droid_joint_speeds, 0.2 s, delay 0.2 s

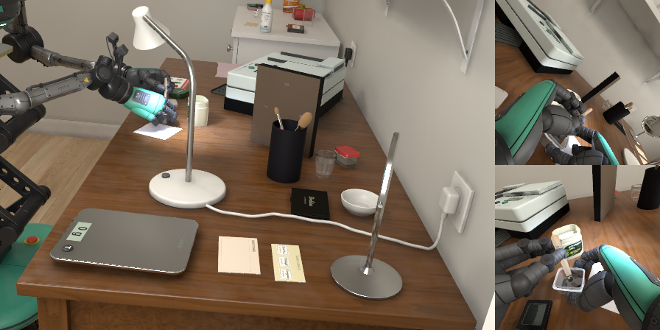R joints 27 25 -52 105 -1 -47 96, 509 46 19, 21 68 -70, 96 -28 2, 32, tips 15 21 124, 24 67 125, 7 68 125, -10 43 56, -22 42 51. L joints -3 22 -23 113 -39 -12 140, 510 63 96, 55 -83 -10, -83 -55 -1, 0, tips 14 -42 124, 23 -53 125, 5 -54 125, -11 -43 56, -22 -42 51. Torso joints 220. Base. Camera 737 -1382 529, 1 91 -41, 100 3 9

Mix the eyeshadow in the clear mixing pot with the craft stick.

[0.00, 0.00, 0.00, 0.00, 0.00, 0.00, 0.00, 0.82, 0.000, 0.000, 0.000, 0.000, 0.000, 0.000, 0.000, 0.000, 0.000, 0.000, 0.000, 0.000, 0.000, 0.000, 0.000, 0.00, 0.00, 0.00, 0.00, 0.00, 0.00, 0.00, 1.00, 0.000, 0.000, 0.000, 0.000, 0.000, 0.000, 0.000, 0.000, 0.000, 0.000, 0.000, 0.000, 0.000, 0.000, 0.000, 0.000, 0.000, 0.000, 0.00]
